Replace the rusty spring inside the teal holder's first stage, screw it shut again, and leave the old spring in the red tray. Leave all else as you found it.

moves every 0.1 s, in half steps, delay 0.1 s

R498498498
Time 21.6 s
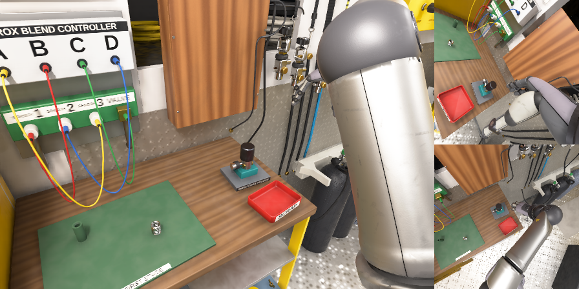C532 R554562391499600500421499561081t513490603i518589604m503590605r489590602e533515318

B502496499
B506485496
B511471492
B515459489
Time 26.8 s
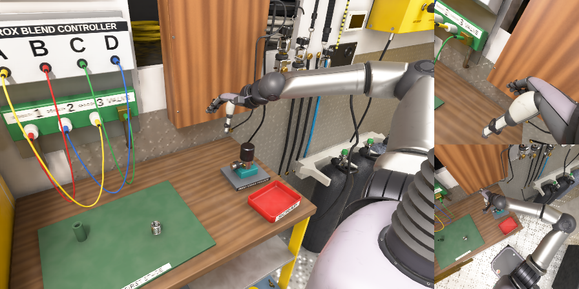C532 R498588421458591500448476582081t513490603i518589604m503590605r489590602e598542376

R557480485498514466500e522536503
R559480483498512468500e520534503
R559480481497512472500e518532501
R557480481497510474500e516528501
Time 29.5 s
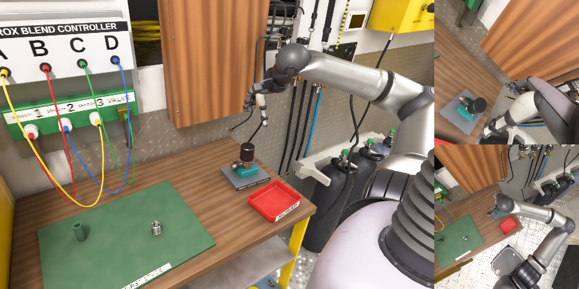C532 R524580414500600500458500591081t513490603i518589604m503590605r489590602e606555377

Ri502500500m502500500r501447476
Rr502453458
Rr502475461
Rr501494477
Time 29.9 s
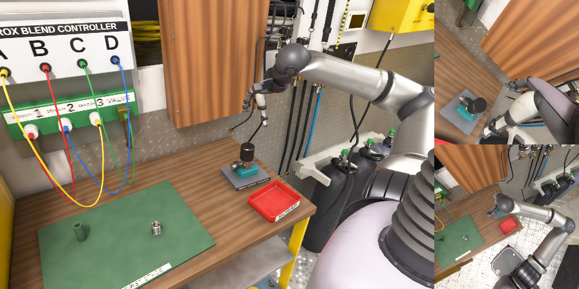C532 R524580414500600500458500591081t513490603i520589604m505590605r491535573e606555377

hold
Rr500500495
R498500500500508500500t500508501i500492501m500492500r500500496
R498504500500524500500t500512501m500488500e488490505
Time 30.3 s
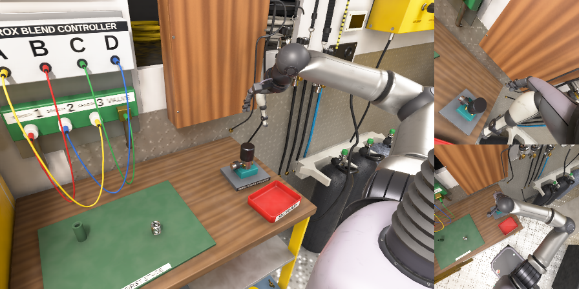C532 R524580414500600500458500591081t513489603i520589604m505590605r492533558e606555377

R496510502500546500500t500508501m500488500e473480511
R494516504500568500500t500505500i500495500m500495500e457470516
R492520506500584500500t500504500i500498500m500498500e443458517
R492522506500592500500t501519500i500491501m500493500r500500498
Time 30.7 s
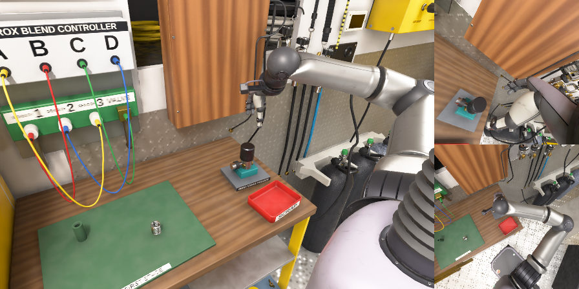C532 R524582414500600500486500599066t513500605i520579605m505578605r492533556e602552378

R492524506502596500500t500506501i500497501m500497500r500500499
R494526506502598498500t500498500i500499500m500501500
R494530506502598498500m500503500r500500501
R494534506502598498500e402444495
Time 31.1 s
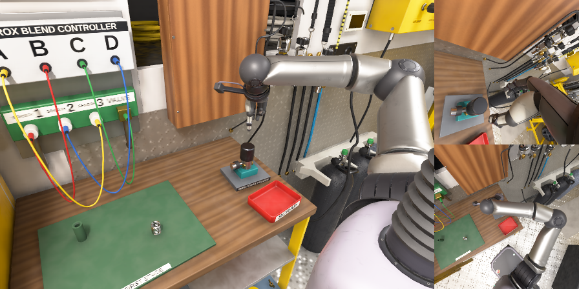C532 R523587416500600499542501591057t513506605i520576606m505575605r492533555e589542381

R494538506502596500500e399440485
R494542506502594500500e399448481
R496546504502580500500e416476492
R498548504502558500500
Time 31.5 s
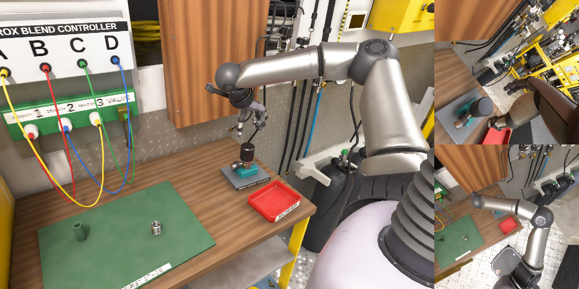C532 R521594417500600499584500554061t513503605i520577606m505576605r492533556e572533379

R500540502502534500500
R500524500
hold
hold
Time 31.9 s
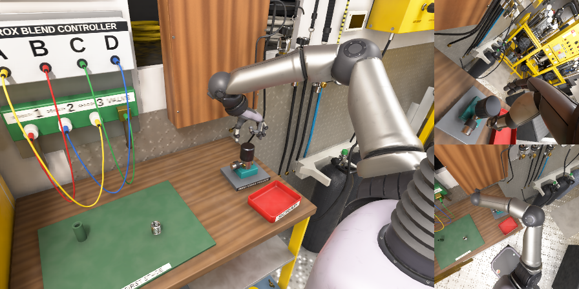C532 R521600418500600500594500535061t513503605i520577606m505576605r492533556e564533380

R500498498500500500500
R500498498
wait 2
R500510498t500503500i500497500m500497500
R500524498i500499500m500498500
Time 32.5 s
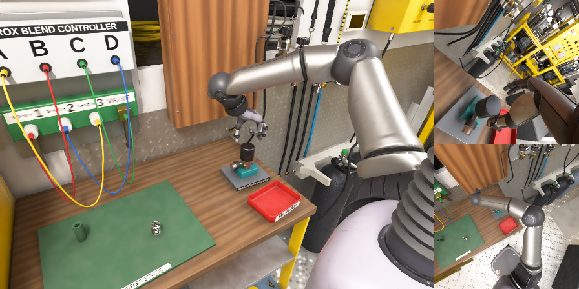C532 R521600418500600500594500535061t513503605i520577606m505576605r492533556e564534380

R502536498t500512500i500495500m500494499r500501498
R500540498t500504500m500495500r500501500
R500538498t500503500m500495500
R500534498t500503500i500496500m500495501r500500501
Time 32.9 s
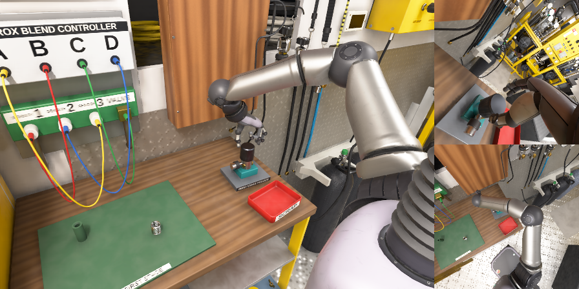C532 R521605418500600500594500535051t513509605i520573606m505572605r492534555e563535381

R500522498i500496500m500495500
Ri500496500m500495500
Rt500503500i500496500m500495500
Rt500499500i500495500m500499500
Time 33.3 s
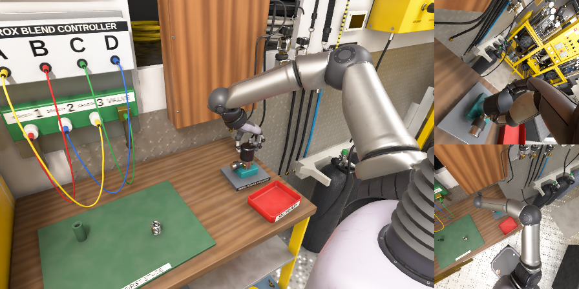C532 R522610418500600500594500535042t513512605i520568606m505566605r492534555e562537382

Ri500495500
Ri500494500
Rt500510499i500496499m500495499r500500499
R498500496500498500500t501520496i499491498m500490497r500500497
R498500496500484500500t502524495i499489498m500488497e514504503
R498498498500466500500t501518496i499491498m500491497
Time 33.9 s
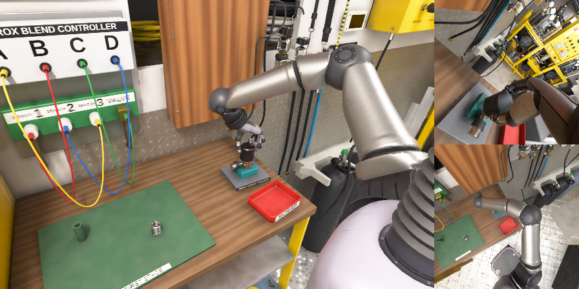C532 R522610418500600500594500535039t513512605i520564606m505564605r492534555e562537382

R498498498500444500500m500491498r500500498
R498498500500426500500t499519496i499489498m500490497r500500498
R498498500500406500500t497522495i499488498m500489497r500500498e574496496
R498498500500388500500t495524494i499486498m501488497r500500498
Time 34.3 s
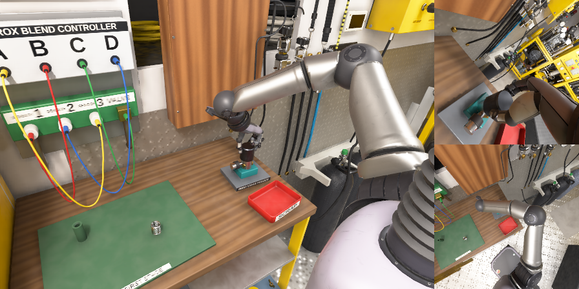C532 R522610418500600500580500559037t517514604i520564605m504563605r492534552e567536381

R498498500500376502500r500500498
R498498498500372500500t495524494r500500498e627540490
R500498496500372500500i499488497r500501498
R500500496500372500500e635616491
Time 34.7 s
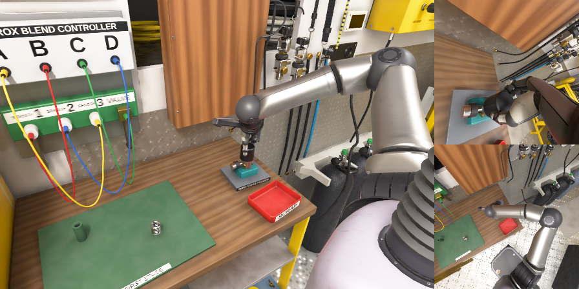C532 R522610418500600500533500594036t513514605i520563605m504563605r492534549e585538380

R498500496500372500500e623674492
R498500496500372500500
R500500498500372500500t501524494r500501499
R500500498500372500500
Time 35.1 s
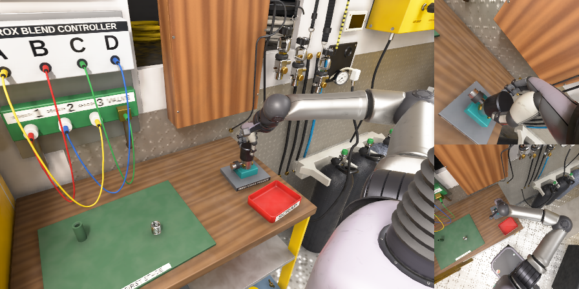C532 R521610418500600499450501587036t511514605i521563605m505564605r492535548e606562378

R500500498498372500500
R502500498498372502500e485456511
R502500500498372502500e465438522
R500500500498372500500
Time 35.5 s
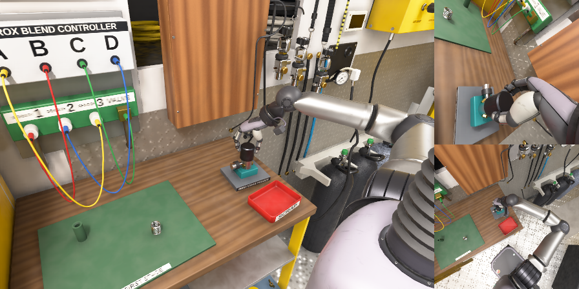C532 R521610418501600500404501528036t511514605i521563605m505564605r492536547e609570377

R498500500498370500500
R498500500498370502500
R498500498498370502500
R498500498498370502500t502523494i497487498m500486496
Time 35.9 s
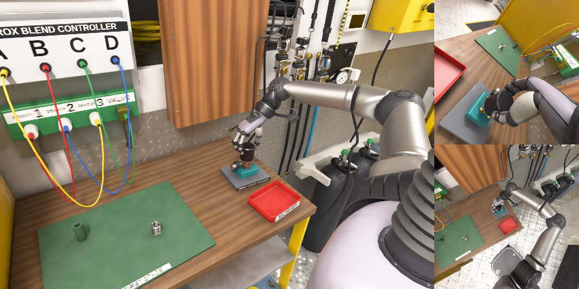C532 R522610418501600500407501463036t512515604i521564605m505565605r492536547e596559383

R496500498498370500500
R496500498498372498500
R496500498498372498500
R496500498498372498500
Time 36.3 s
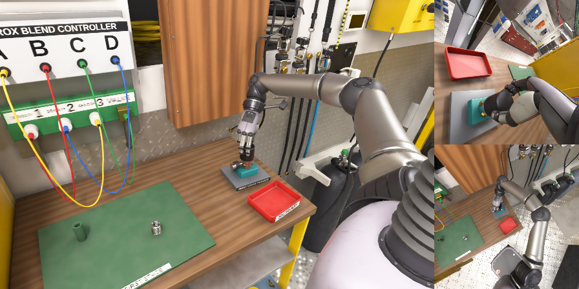C532 R522610418499600501467500406036t513515605i521564605m504564605r492536547e576554388

R498498496498370498500
R498498496500378498500
R498498496500414498500
R498498496500454496500
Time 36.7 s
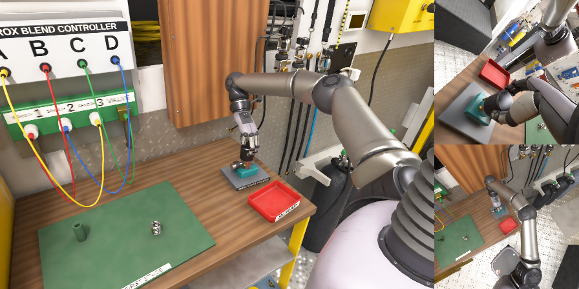C532 R522610418499600500541501409036t513515605i520564605m504564605r492536547e561553388

hold
Rt499520495i498488497m501489496
Rt499516496i498491498m501491497
hold
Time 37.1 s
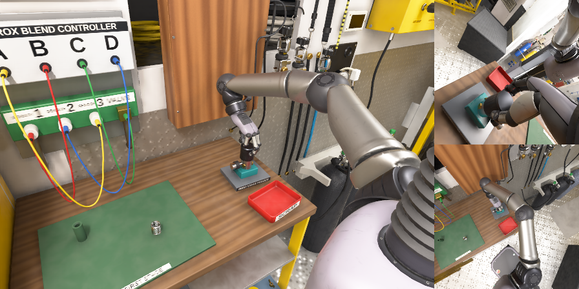C532 R522610418500600500558500419036t514514605i520564605m504564605r492536547e559552388

hold
Rt499513498i499493499m501494499
R498498498500502500500t500504500i500498500m500498500
Rt500499500i500501500m500501500
R498498498500510500500t500498500i500502500m500502500
R498500498502548500500t500497500i500503500m500503500
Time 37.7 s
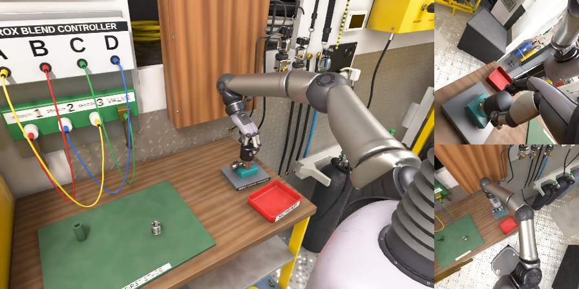C532 R522610418500600500558500418039t514513605i521564605m505564605r492536547e559553388

R500500498502592500500t500496500i500504500m500504500
R502500498502622500500t499494500i499507500m500507500r500499504e568514507
R502498498500634500500i499505500m500505500
R500496498500638502500t499497500r500499504
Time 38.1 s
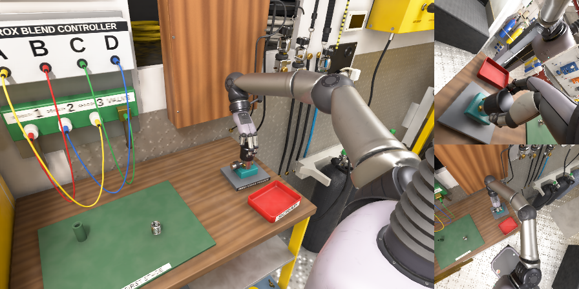C532 R521610418500600501518501402048t513509604i521569605m505569605r492536548e564554389

R500496496500640502500m501501500r500499504
R500496496500640502500r500499504
R500498496500640502500r500499504
R500498496500638502500
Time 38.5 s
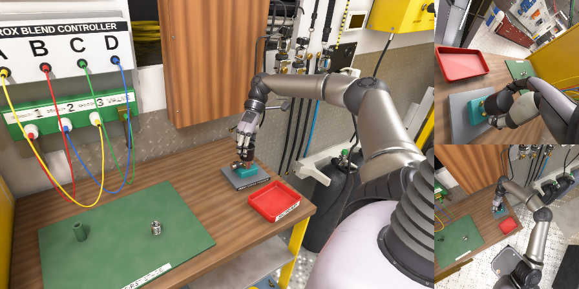C532 R522610418501600501440501420054t513506604i520572605m505572605r492534553e584554387

R498498494500638502500t500501500e616562458
R496498494500634502500
R492496496500630504500
R492496498502630504500
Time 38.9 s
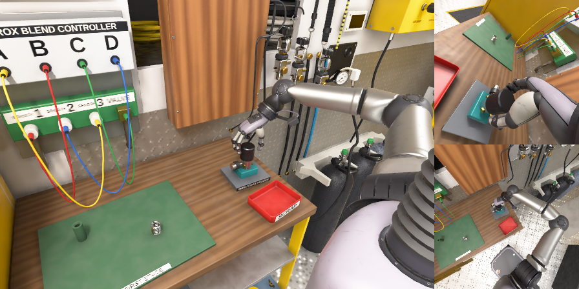C532 R523611418502600500401502490053t513506604i520572605m506572605r492534555e604563380

R494496500502630502500
R496496500504634502500
R496494502504638500500e479454517
R496496502504640502500
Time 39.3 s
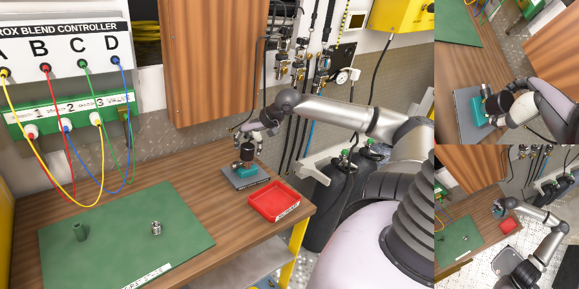C532 R522611417501600499416502554053t513506604i520572605m506572605r492534556e609572377

R494496500504640502500e418390534
R496498500504640502500
R498496500504640500500
R498498500504640500500
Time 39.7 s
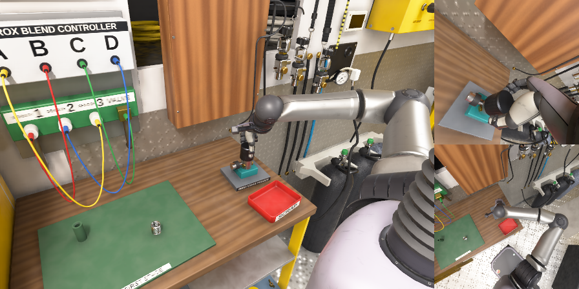C532 R522610418500600499493501600053t513506604i520572605m506572605r492534556e598556382

R498496500504640500500
R498498498502638500500
R498498496502636498500t500502500i500499500m500498500e388476500
R498498496500604498500t500505500i500496500m500495500e414480496
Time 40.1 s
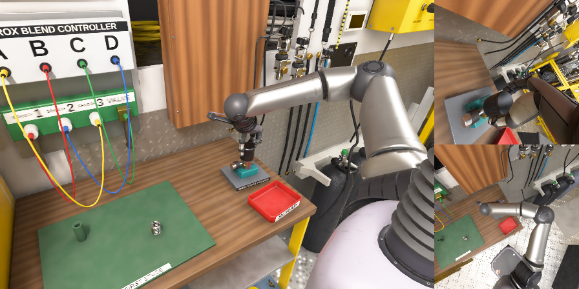C532 R522610418500600500569501572053t513506604i520572605m506572605r492534556e576544385

R496496498502560500500
R498496498t500505500i500495500m500495500
R502498498500504500500t500504500i500495500m500495500
Rt500504500i500495500m500495500
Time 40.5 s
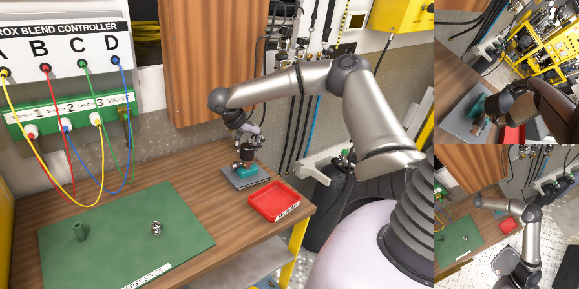C532 R521610418500600500594500533045t513511605i520568605m506568605r492534556e565542384

Rt500504500i500495500m500499500
R498498498500498500500t500502500i500499500m500499500
R498498496500496500500t500510498i500496499m500495498r500500498
R498498498500466500500t501518496i499492498m499490497
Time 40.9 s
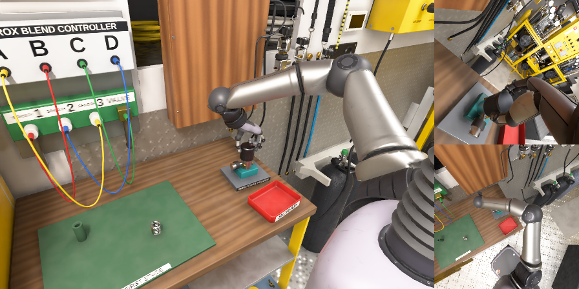C532 R522610418500600500594500534040t513512605i520565606m506566606r492534556e565542384

R500498498500422500500i499491498r500500497
R500498498500384500500t501518497i499490499m500490498e584500494
R500498498500368500500i499490499m500490498r500500498
R500498498500362502500t501521495i499489498m500489497r500500498
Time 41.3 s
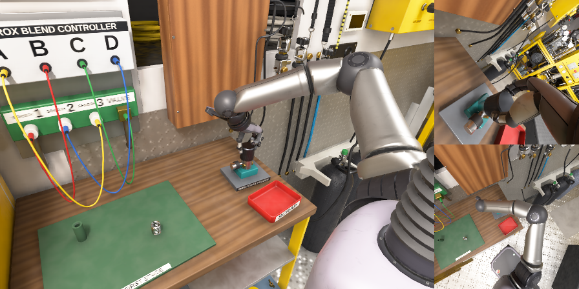C532 R521610418500600499582500558037t513514604i520564605m504564605r492534553e572540384

R500498498500362502500m500490497r500500498
R498498496500362500500t500523495r500500498e637588483
R496498494500360500500r500500498e629634481
R496500496500360500500
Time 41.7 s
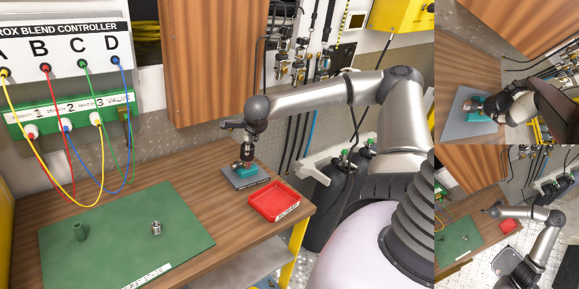C532 R522610418500600499503501600037t514514604i520564605m505563605r492534550e594548381

R500500496500360502500t500521495r500501498
R500500498502362500500
R500500498502364502500
R500500498500366502500
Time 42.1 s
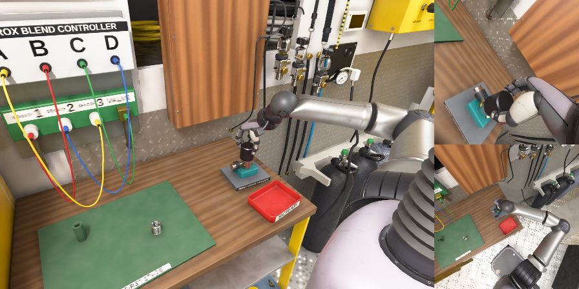C532 R521610418501600499428501570037t513515604i520564605m505564605r492535548e609571377

R500500498498368500500t500521495m501489497r500501499e471450521
R500500500500368500500
R500500500498364500500
R498498500498360502500
